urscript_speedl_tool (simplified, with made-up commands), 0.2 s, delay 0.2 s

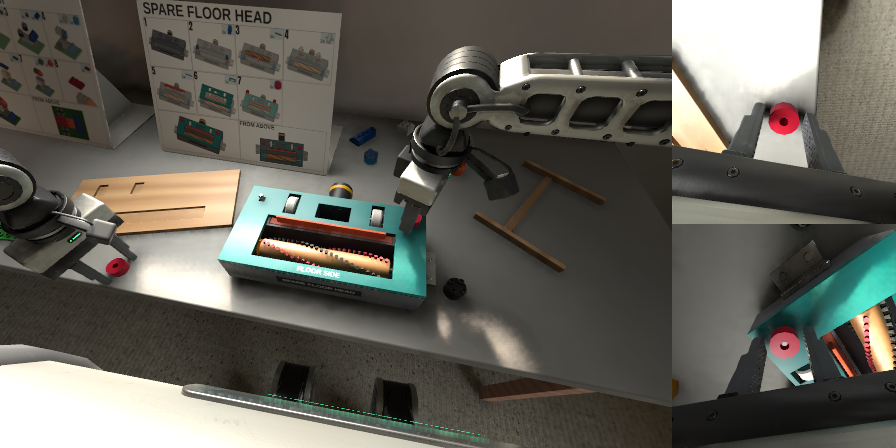R 126 350 267, 0 100 0, -55 0 -83, 40. L -377 415 208, 0 100 0, -45 0 -89, 40. Base. Head 9 55. Camera 428, 0 81 58, 100 0 0

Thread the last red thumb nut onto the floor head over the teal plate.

right: speedl(in_tool([0.000, 0.000, 0.000, 0.00, 0.00, 0.00]), a=5)
right: rq_move(254)
left: speedl(in_tool([0.000, 0.000, 0.000, 0.00, 0.00, 0.00]), a=5)
left: rq_move(254)
set_base([0.000, 0.000, 0.00])
set_head([0.00, 0.00])
